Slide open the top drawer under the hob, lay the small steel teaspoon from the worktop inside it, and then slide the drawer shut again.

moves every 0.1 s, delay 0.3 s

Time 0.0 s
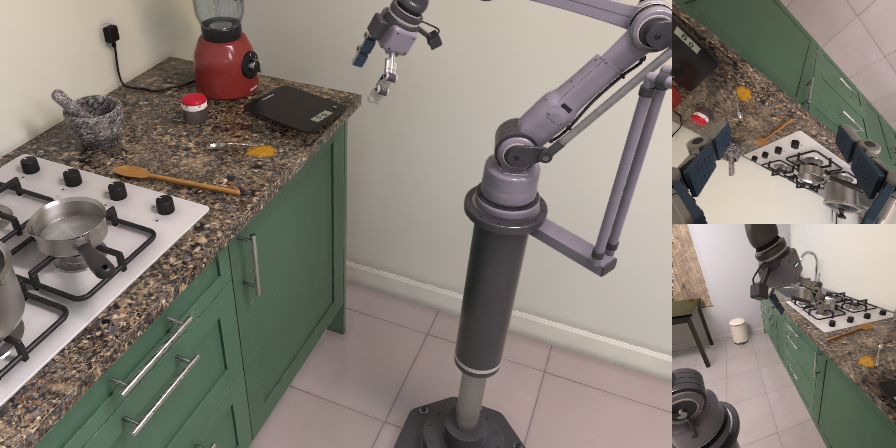C537 R515640549455589509524522405106

hold
R499501498501498500500
R497503496502496500496
R494506491504492500500
R491509486507487500495
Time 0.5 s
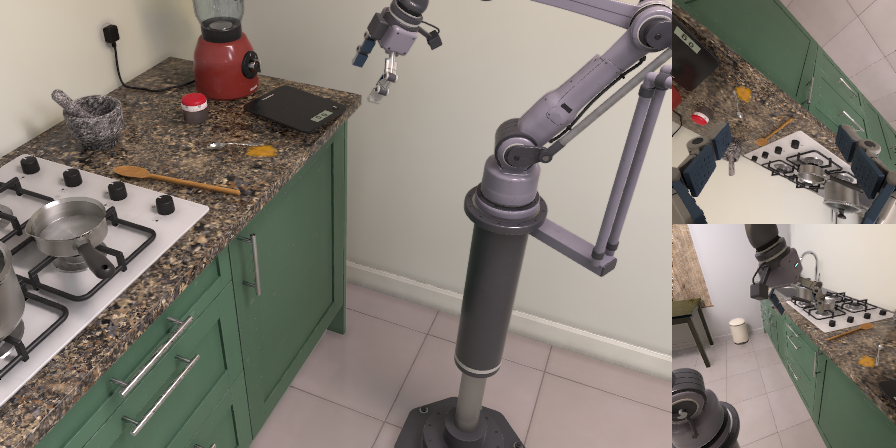C537 R515640549455589509525522406106

R488512482509482500500
R484514477511477500495
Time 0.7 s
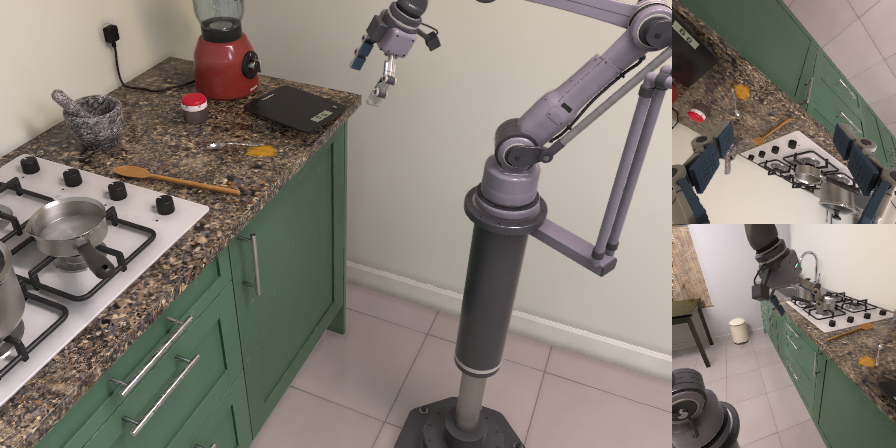C537 R514641548454588509529524407102

R482516473513475501500
R482517472514474501495
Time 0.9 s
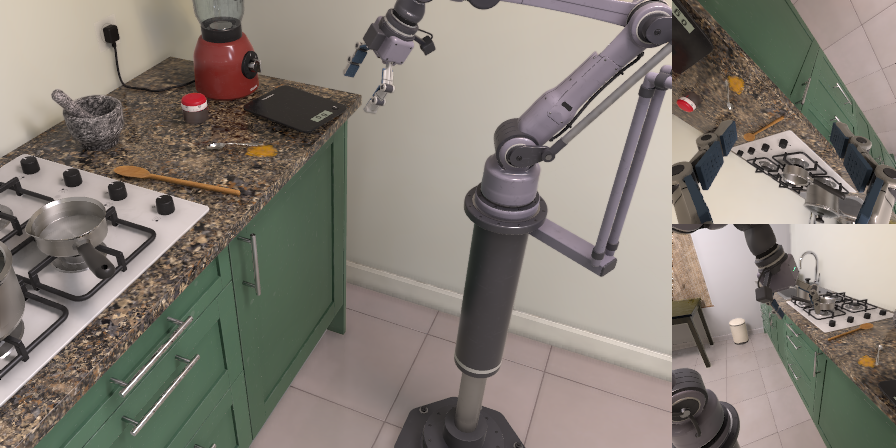C537 R512643544453588509539530413097

R482518472514473500500
R481518472514473500495
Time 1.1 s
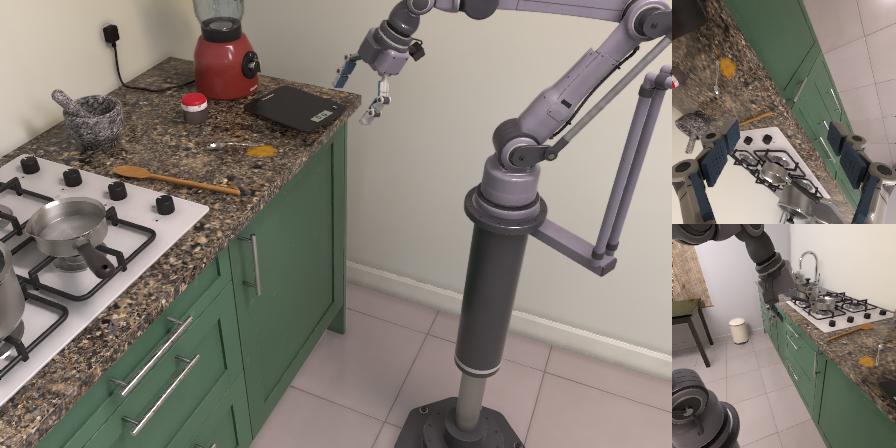C537 R508647539451587508554537425092

R481517472515474501500
R481517471515474501495
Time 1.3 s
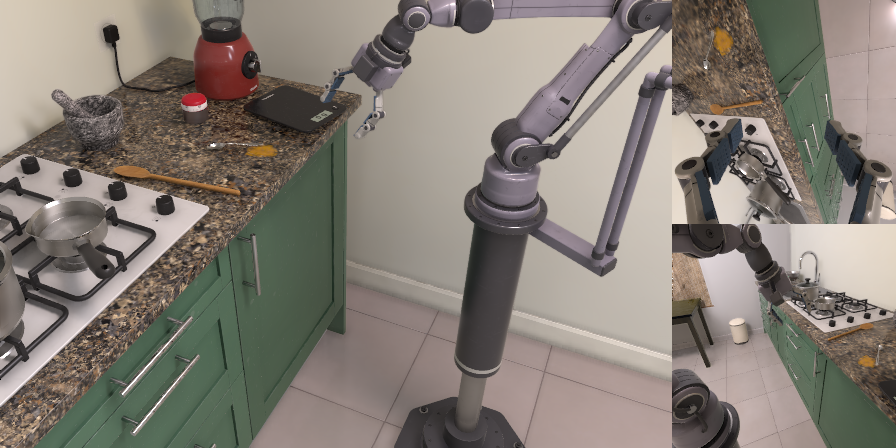C537 R504651532449586508567545442088

R481517471515474501500
R481518472516474501495
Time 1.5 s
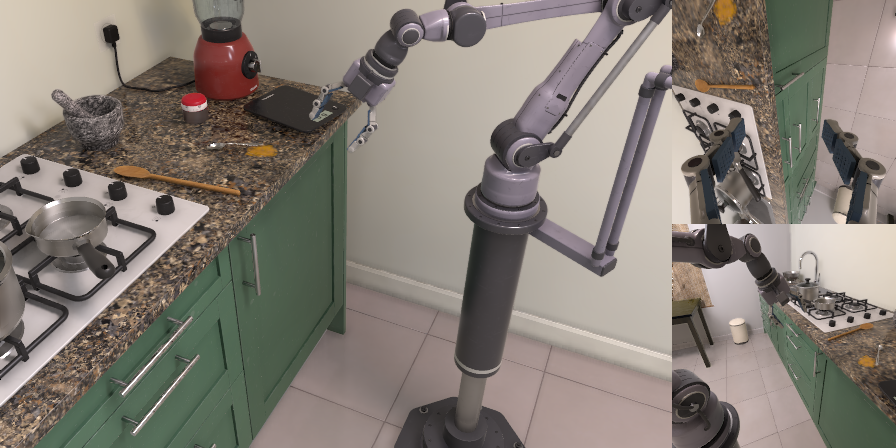C537 R500655526447585507577551462083

R482518472516474501500
R482517471516475500495
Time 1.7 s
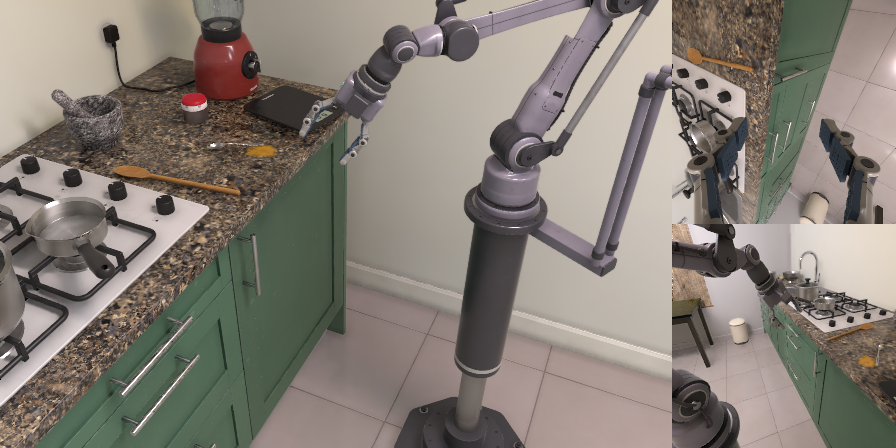C537 R495659519445583507582555485078

R481517471516475500500
R481517472516475501495
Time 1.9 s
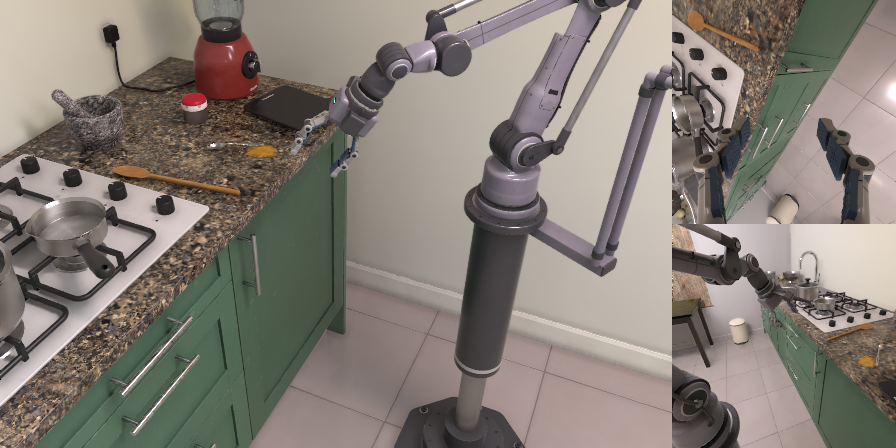C537 R491663513443582506582557508073

R481517472517475502500
R481518471517475501495
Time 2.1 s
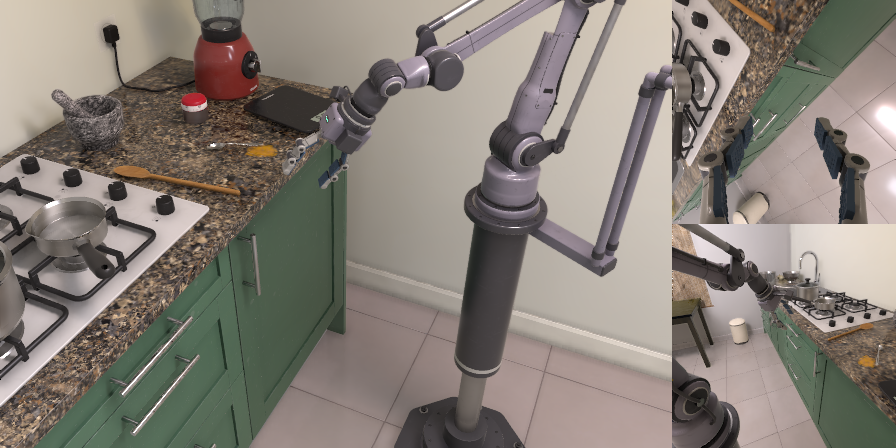C537 R487667507442581506578554531068

R481518471517475501500
R481518471518475501495
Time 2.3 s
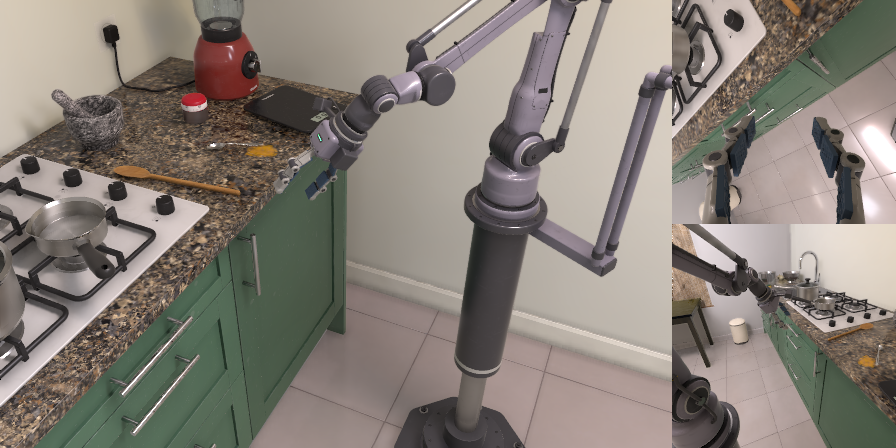C537 R483671500439579505569550552063

R481518471518476502500
R480518470518476502495
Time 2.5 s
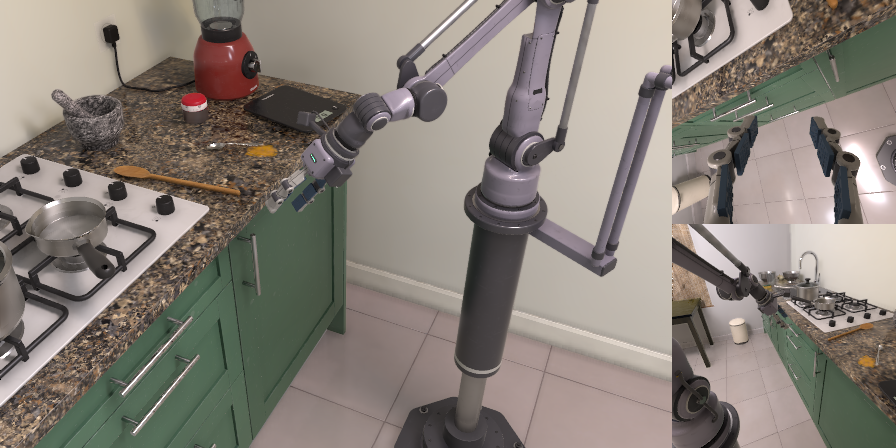C537 R479675494438578504557542571058

R479519470519476502500
R478520470519476502495
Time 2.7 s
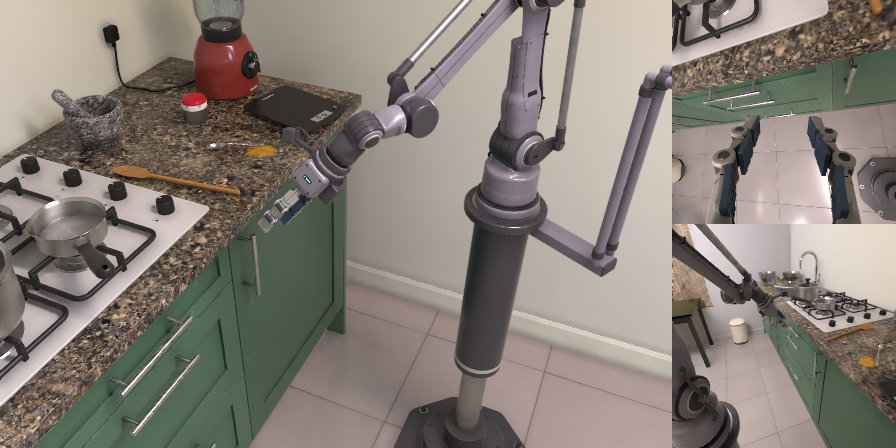C537 R474679487436577503542532585053

R478520471519477502500
R477521473519477502496
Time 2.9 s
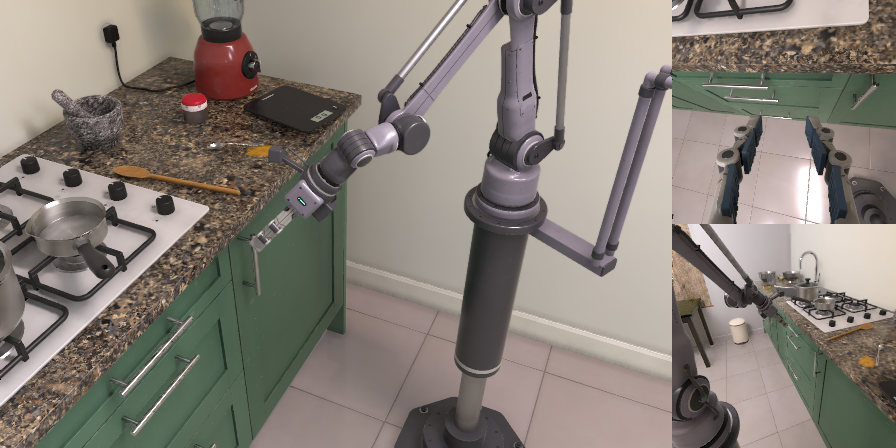C537 R470683480434575502524519595048

R477521475519477502500
R477520476520477503496
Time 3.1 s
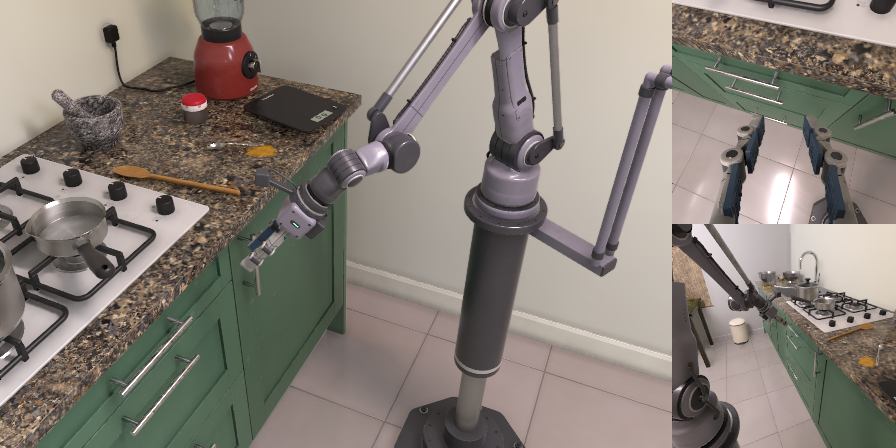C537 R465688474432574501506505600043

R477520479520477503500
R477520482520478503500
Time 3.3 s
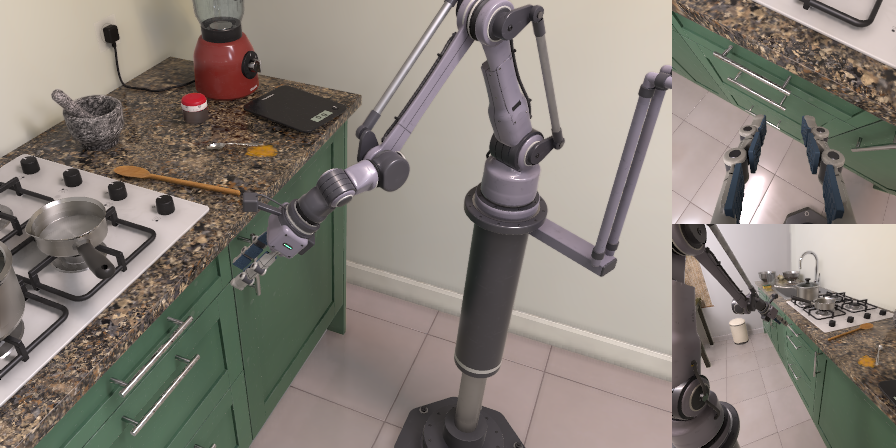C537 R460693468431572500489490599039

R477520484520478503500
R477520486520478503500
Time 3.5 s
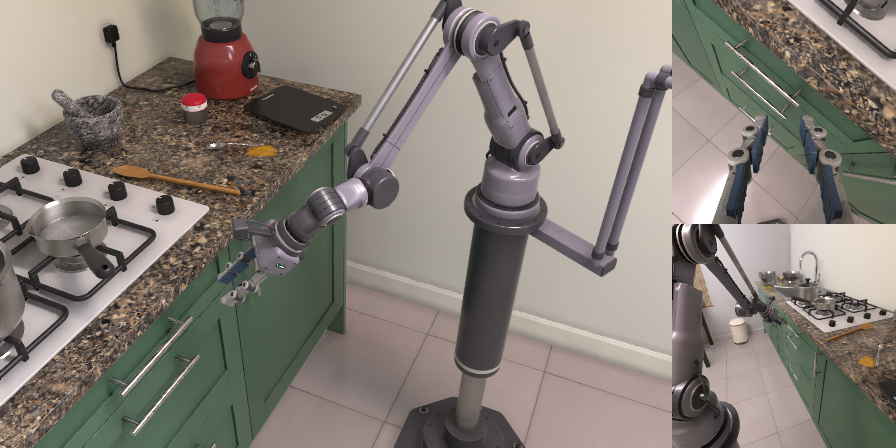C537 R455697462429570498473474593035

R477520489521478503500
R478518491520479504500
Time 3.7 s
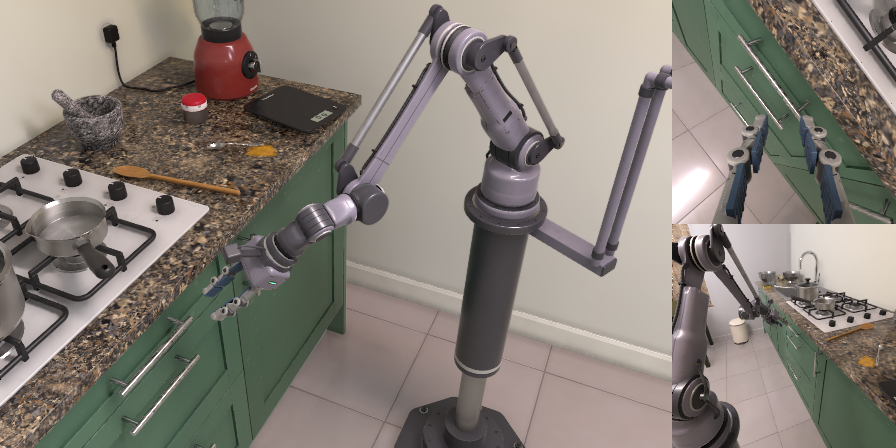C537 R450702458427569497459460582035

R480516493518482503500
R484513495515485503500
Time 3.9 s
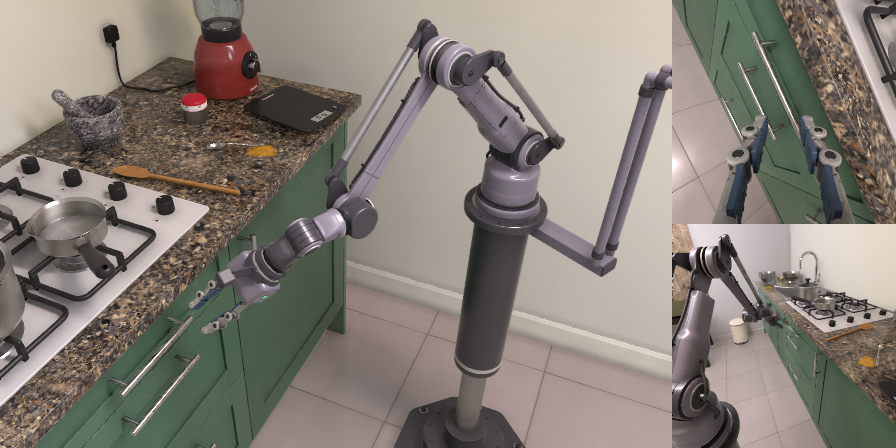C537 R445706455426567496448447566035

R488510497511489502500
R493506499507493501500
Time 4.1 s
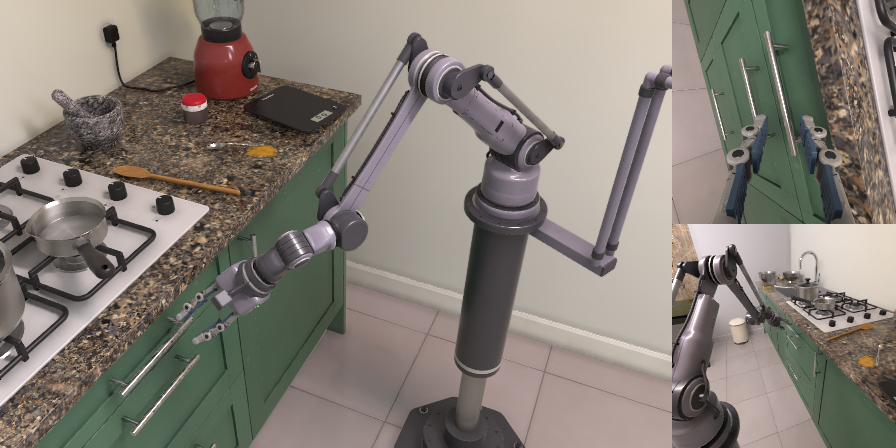C537 R440710454425566494441436549035

R496503499504496501500
hold
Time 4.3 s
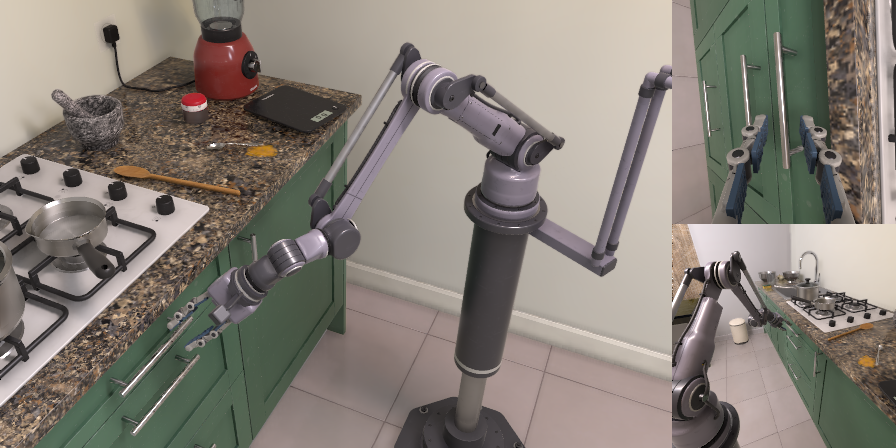C537 R437713452424565494438430535035

hold
R500501500
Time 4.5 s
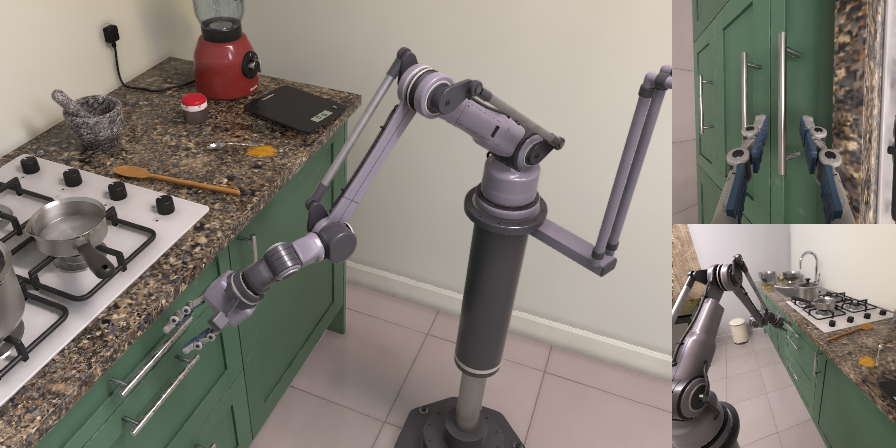C537 R435714452424564493437428529035

R497503499
R492507498
R487511497
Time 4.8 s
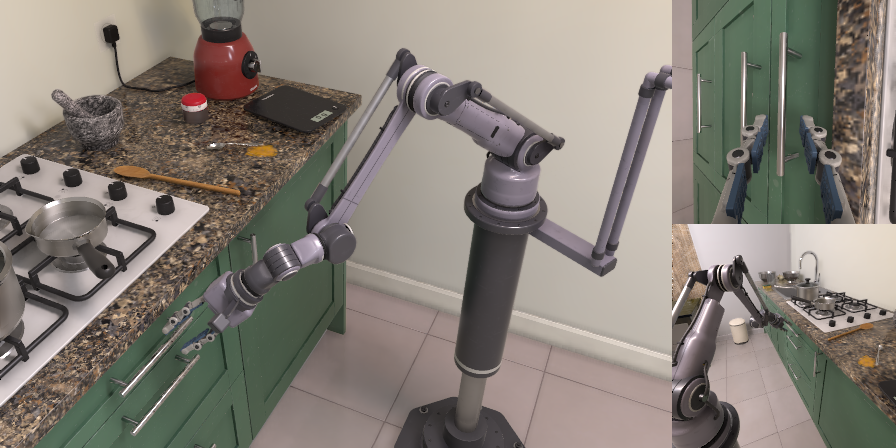C537 R435714452424564493437428528035

R484514496
R484514497
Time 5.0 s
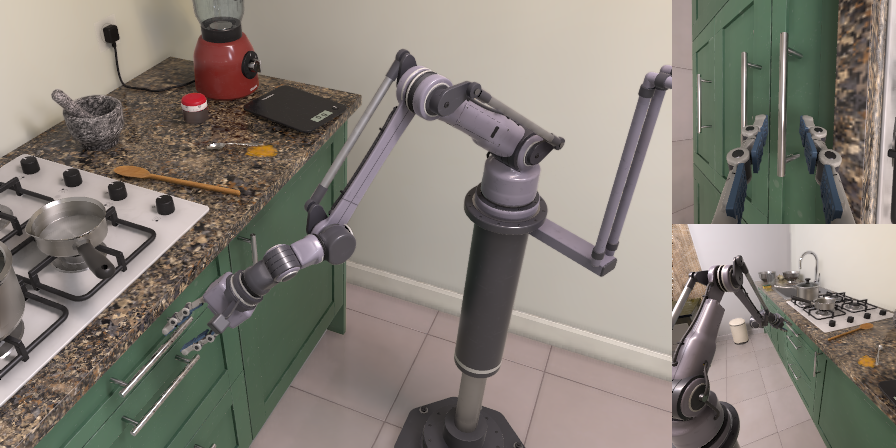C537 R434715452424564493437428529035

R486513498
R490509499
